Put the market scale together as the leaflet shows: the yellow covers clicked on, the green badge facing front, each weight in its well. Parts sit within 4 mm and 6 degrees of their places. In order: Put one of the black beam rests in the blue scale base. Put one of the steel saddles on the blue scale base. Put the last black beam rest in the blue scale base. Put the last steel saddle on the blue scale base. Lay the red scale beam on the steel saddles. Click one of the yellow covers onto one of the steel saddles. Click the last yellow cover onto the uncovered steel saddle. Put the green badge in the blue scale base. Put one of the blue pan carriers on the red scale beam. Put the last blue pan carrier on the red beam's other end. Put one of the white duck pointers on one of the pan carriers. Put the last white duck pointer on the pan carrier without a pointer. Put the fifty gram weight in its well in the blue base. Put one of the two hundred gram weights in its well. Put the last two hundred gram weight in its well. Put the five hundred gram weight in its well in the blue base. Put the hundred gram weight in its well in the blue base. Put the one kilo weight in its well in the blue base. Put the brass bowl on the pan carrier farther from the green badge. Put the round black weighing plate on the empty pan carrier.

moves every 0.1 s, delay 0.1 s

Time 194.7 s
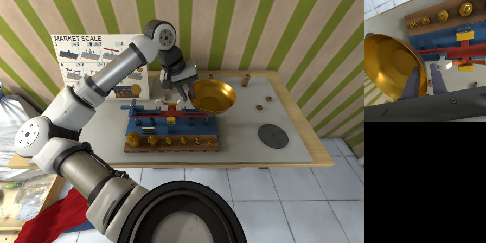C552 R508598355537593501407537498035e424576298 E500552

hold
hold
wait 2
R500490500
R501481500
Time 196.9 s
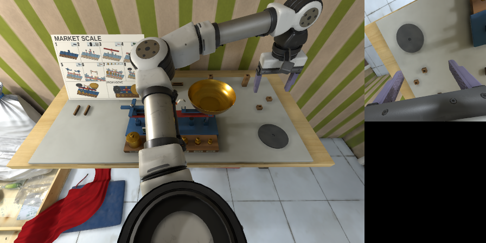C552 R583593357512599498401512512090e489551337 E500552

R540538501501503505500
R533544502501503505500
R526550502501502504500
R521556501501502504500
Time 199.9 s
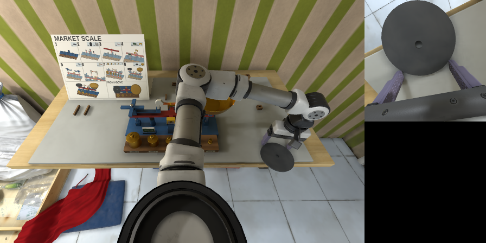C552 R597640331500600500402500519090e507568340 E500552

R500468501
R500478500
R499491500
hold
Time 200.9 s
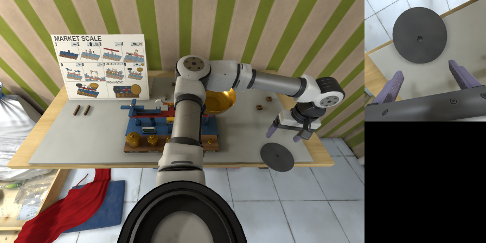C552 R597630331500600500402500519090e507563340 E500552

hold
hold
B497501500
B488507500
R500500499 B474514500
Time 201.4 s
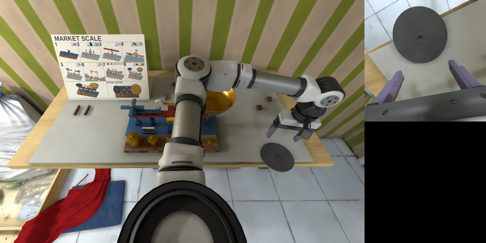C552 R597630331500600500402500519090e507563339 E500552

B460522501
B450526501
B445529501
B446529501
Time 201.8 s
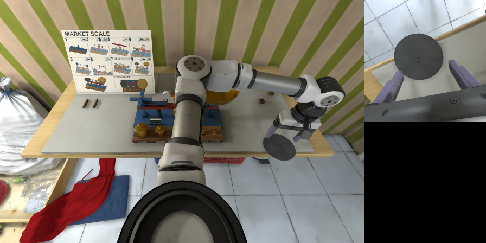C552 R597630331500600500402500519090e506563337 E500552

B451526501
B461521501
B473515500
B488507500
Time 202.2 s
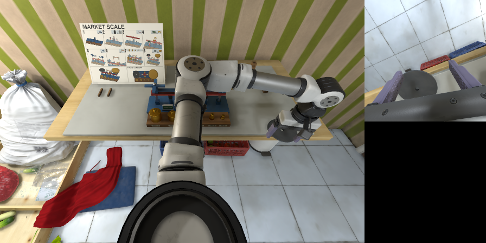C552 R597629331500600500402500519090e507564339 E500552

hold
hold
hold
hold
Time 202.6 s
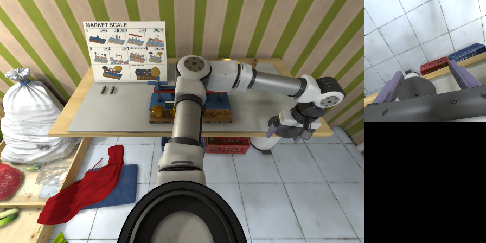C552 R597630331500600500402500519090e507563339 E500552

hold
hold
R499492500500485505460
R499484499500470511460
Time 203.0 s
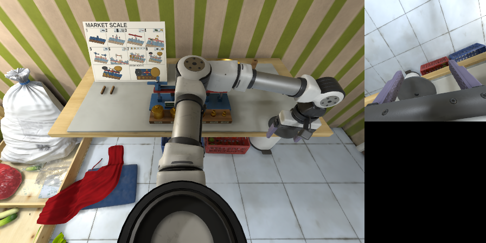C552 R597630331500600500402500518090e508563339 E500552

R501481497499460514460
R502486495497458515500
R504492493495457515460
R506497492493457514460
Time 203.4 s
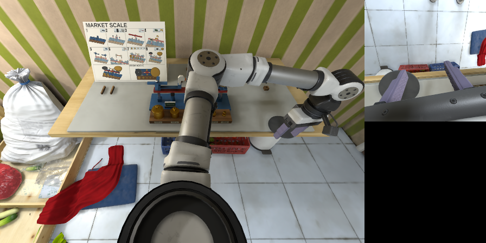C552 R597623330482598492409480464059e519558337 E500552

R507502491491457512473
R506506492489457511500
R505508493488457509500
R505508494487457507500
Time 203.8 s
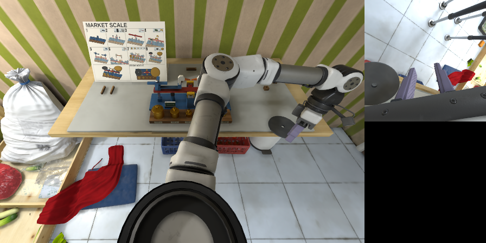C552 R600624327477591467449460424024e523563337 E500552

R505508494486457505500
R506508495485457502500
R508508496484457500500
R508507497484457498500
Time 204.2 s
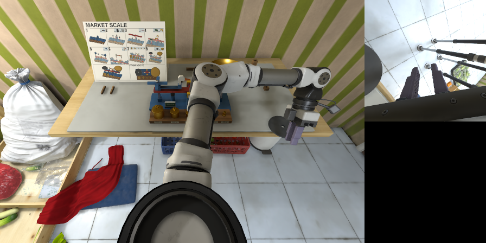C552 R602627324500581442501442419024e512571340 E500552

R509507498485456495500e447518504
R508506500486456493500e442517500
R508506502487457491500
R508506504489457489500
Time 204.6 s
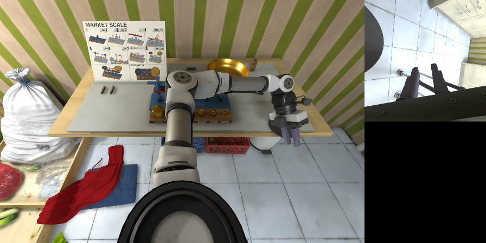C552 R607630324548565441542424450024e491579340 E500552

R508508506491456488500
R507507507493457487500
R505505506495463487500
R504504504497469488500
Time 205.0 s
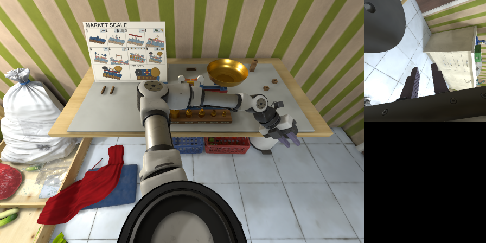C552 R609633326580551469548414483024e474578337 E500552

R503503503498473489500
R502503505499472489500e534443503
R501503509501468488500e532476504
R499506511503465488500e521522506
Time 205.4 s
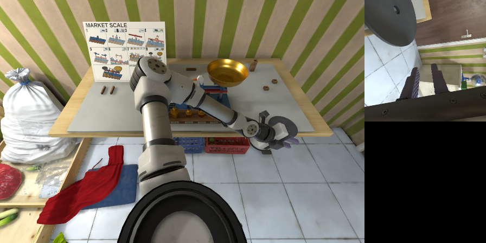C552 R610634328593537502537407503024e484560338 E500552

R498509511504462488500e515558508
R496510511506459488500
R496510510508457488500
R494511509510457489500
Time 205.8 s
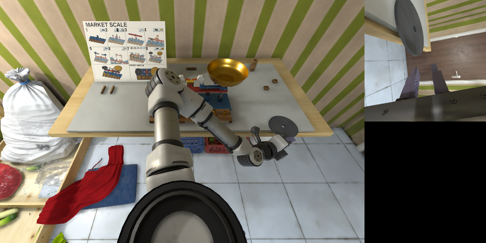C552 R609637332583520552516402512024e493585340 E500552

R493513508511458490500e557580481
R492514505511462492500e554565477
R495510501507476495500
hold
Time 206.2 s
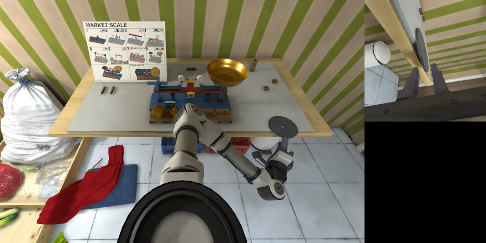C552 R606643334544501590500400501024e512610333 E500552

hold
hold
hold
hold
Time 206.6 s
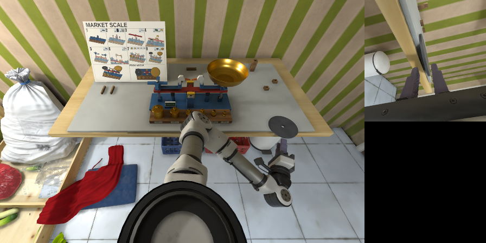C552 R606643334543500590499400501024e513611333 E500552

R502500505
R504500509e495505498
R505500513e492508497
R505500513e493508497
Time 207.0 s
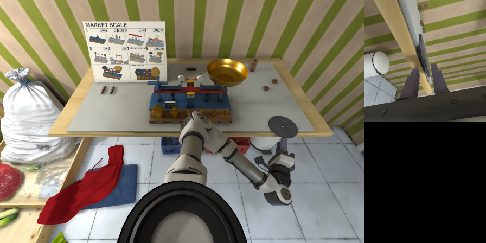C552 R608643337543500590499400501024e511613332 E500552

R506500513e496503499
R506500513
R505500511500500500500
R504500510
